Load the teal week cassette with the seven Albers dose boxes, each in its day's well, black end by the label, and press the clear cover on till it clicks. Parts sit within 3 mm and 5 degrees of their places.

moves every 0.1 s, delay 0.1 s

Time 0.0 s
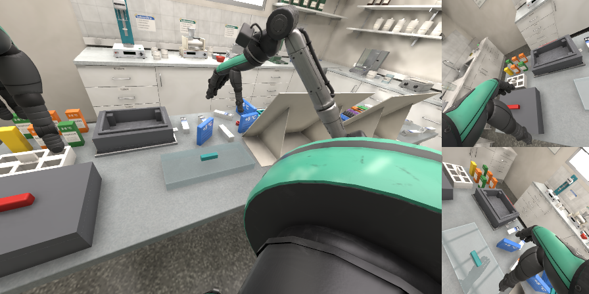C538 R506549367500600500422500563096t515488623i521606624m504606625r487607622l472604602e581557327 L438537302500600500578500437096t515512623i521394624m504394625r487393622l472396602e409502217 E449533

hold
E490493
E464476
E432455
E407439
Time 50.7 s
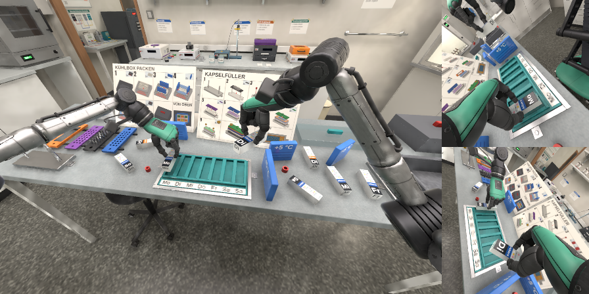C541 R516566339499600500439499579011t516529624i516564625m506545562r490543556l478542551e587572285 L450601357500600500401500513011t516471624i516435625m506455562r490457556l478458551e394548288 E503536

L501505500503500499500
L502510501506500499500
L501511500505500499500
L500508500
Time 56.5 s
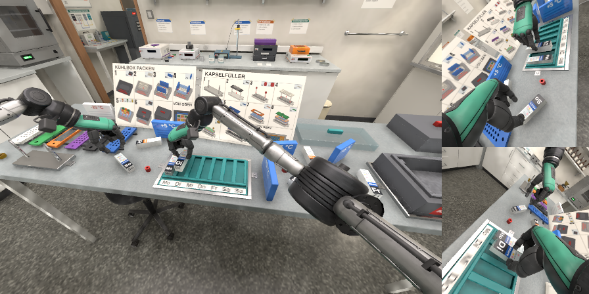C541 R460602355500600505401500512011t517528624i516564625m506545562r490543556l478542551e547564297 L401595360500600499420500440017t515476624i515431625m507457574r490460566l478461559e377543265 E503536

R499508497
R499508498502499500500
R499507498
R500505497
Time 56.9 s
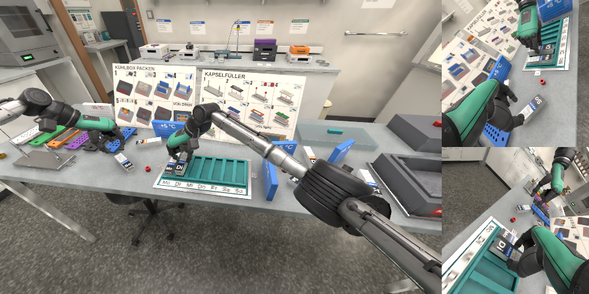C541 R460605355501599510400500509011t517528624i516564625m506545562r490543556l478542551e548567296 L401595360500600499420500440017t515476624i515431625m507457574r490460566l478461559e377543265 E503536

R500504498498500500500t500513497
R500505500496500500500
R500505501495500501500e496494502
R500505502496500501500e497492503
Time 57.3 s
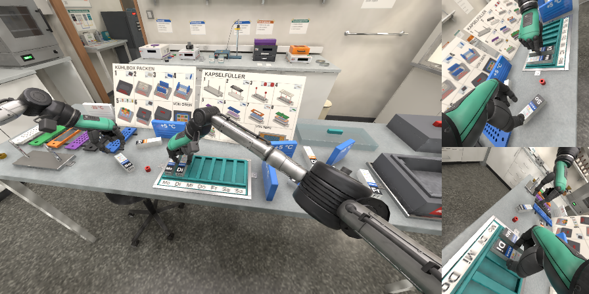C541 R460608354500600507400500509012t516528624i516563625m506545562r490543556l478542551e546566296 L401595360500600499420500440017t515476624i515431625m507457574r490460566l478461559e377543265 E503536

R501504502497500500500e498494502
R501502501
hold
hold
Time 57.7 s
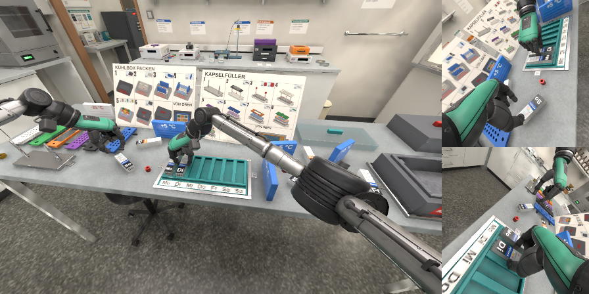C541 R460609354500600503400500509011t516528624i516563625m506545562r490543556l478542551e546564297 L401595360500600499420500440017t515476624i515431625m507457574r490460566l478461559e377543266 E503536

hold
hold
Rt500507498i501493498
Rt500499500i500499500
Ri500501500
Rt500499500i500502500
Rt500498500i500503500
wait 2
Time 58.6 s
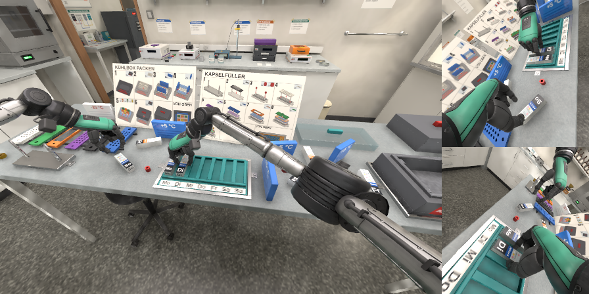C541 R460609354500600503400500509016t516524624i516565624m506545562r490543556l478542551e546564297 L401595360500600499420500440017t515476624i515430625m507457574r490460566l478461559e377543266 E503536

Ri500503500
R500497500
R500491501i500504501e503491503
R500484501e504486505
R500479500i500500501m500499502r500499502l500499501
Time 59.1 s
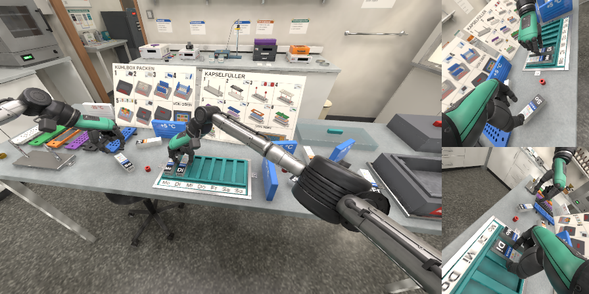C541 R460607354500600503400500509017t516524624i516568625m506545562r490543556l478542551e546563298 L401595360500600499420500440017t515476624i515431625m507457574r490460566l478461559e377543265 E503536

R500471499t499500500i499500500m500499506r500498504l500498503
R501461499500501500500r500497505l501498506
R507453498500505501500m500500506r500499506l500499504
R516450495500511501500m500500502
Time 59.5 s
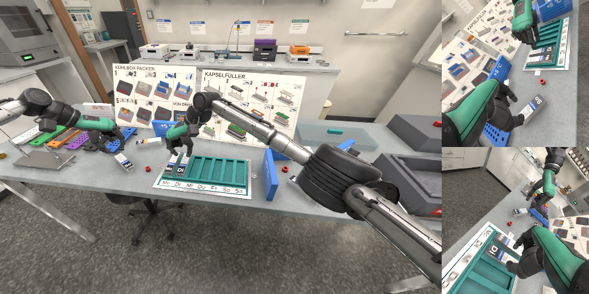C541 R460596355500600503400500509017t515524624i515569625m506544567r490541560l478540554e548557300 L401595360500600499420500440017t515476624i515431625m507457574r490460566l478461559e377543265 E503536

R528456492500518500500m500500502r500500504l500500502
R538468489499524500500m500500502r500500502e547492498
R544482488499528501500m500501503r500500502
R545492488499529501500m500500502r500500501l501500501
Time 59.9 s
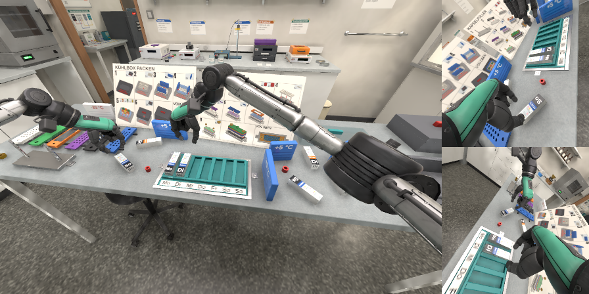C541 R471578352500600504406499533017t515524624i515569625m506543570r490540565l478540558e562553300 L401595360500600499420500440017t515476624i515431625m507457574r490460566l478461559e377543265 E503536

R544498488499529500500m500500502
R544500488499529500500m500500502
R545501488499529500500l500499501
R545501488499530500500
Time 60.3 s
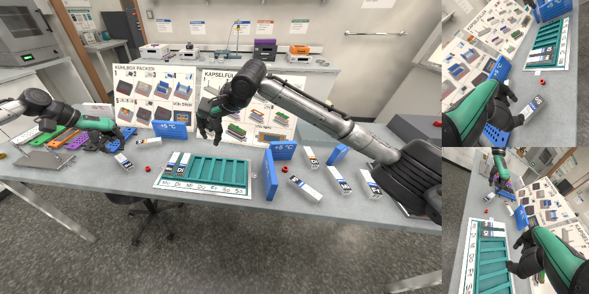C541 R492575347500600503431497573017t515524624i515569625m507543573r490540566l479540559e585554293 L401595360500600499420500440017t515476624i515431625m507457574r490460566l478461559e377543265 E503536

R545501488499530500500
R545501488499529500500
R545501489499529500500
R545501489499530500500e522496484
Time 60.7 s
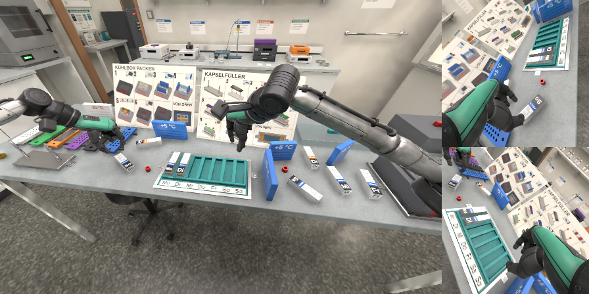C541 R511575342499600503467497595017t515524624i515569625m507544574r490540566l479539559e597555286 L401595360500600499420500440017t515476624i515431625m507457574r490460566l478461559e377543265 E503536

R545502488499530500500
R546503488498529499500
R546507488498529499500
R545511489499530499500
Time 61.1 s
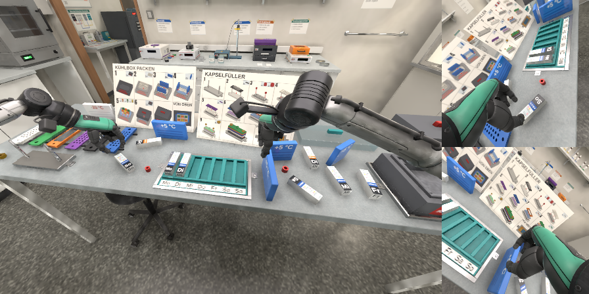C541 R530576338499600502510498600017t515524624i515569625m507544574r490540566l479539559e605554279 L401595360500600499420500440017t515476624i515431625m507457574r490460566l478461559e377543266 E503536

R545518489499530499500
R545525489499529499500
R543531489499527499500e514504479
R538533490499525500500
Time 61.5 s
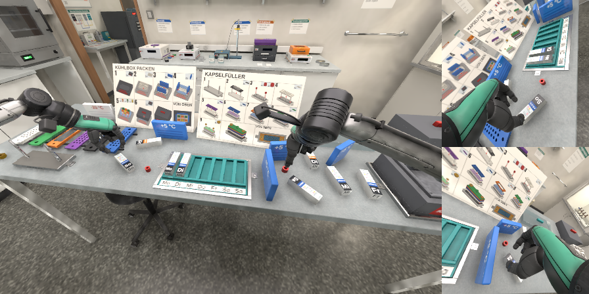C541 R548584333500600502550499587017t515524624i515569625m507544574r490540566l479539559e611556270 L401595360500600499420500440017t515476624i515430625m507457574r490460566l478461559e377543265 E503536

R532532491499521500500
R528531492499518499500
R523526494499515499500
R518520495499511499500
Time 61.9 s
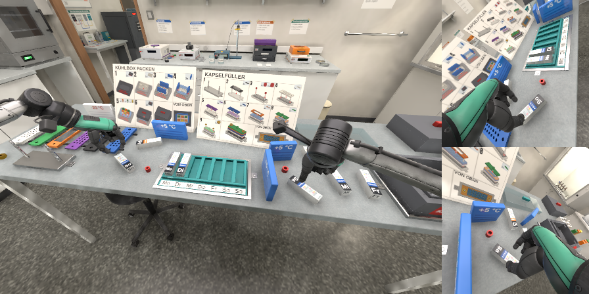C541 R560596330500600501571500570017t515524624i515569625m507544574r490540566l479539559e614558265 L401595360500600499420500440017t515476624i515431625m507457574r490460566l478461559e377543266 E503536

R511512497499507500500
R505506499500504500500
R501501500
hold
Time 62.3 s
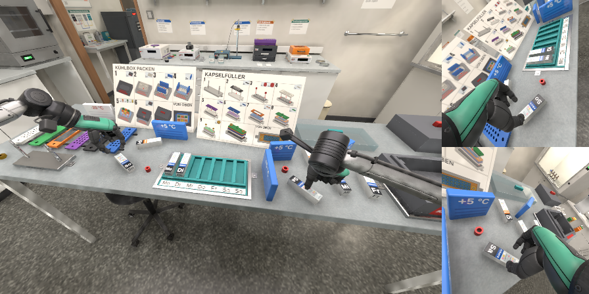C541 R565602329500600500579500561017t515524624i515569625m507544574r490540566l479539559e615559262 L401595360500600499420500440017t515476624i515430625m507457574r490460566l478461559e377543266 E503536

hold
hold
R496502502500499500500t500494500i500506500
R493505503
R493507504500499500500
